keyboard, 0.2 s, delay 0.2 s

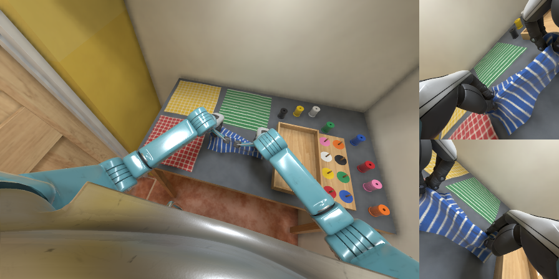R 188 585 331, 0 100 0, 38 0 93, 0, tips 13 47 120, 22 55 125, 4 57 124. L 28 585 397, 0 100 0, -37 0 -93, 0, tips 15 -39 125, 22 -51 126, 6 -51 126. Base. Camera 1438, 0 85 53, 100 0 0

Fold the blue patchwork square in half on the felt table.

R> d3 r8 w5 q1 L> d2 r8 w3
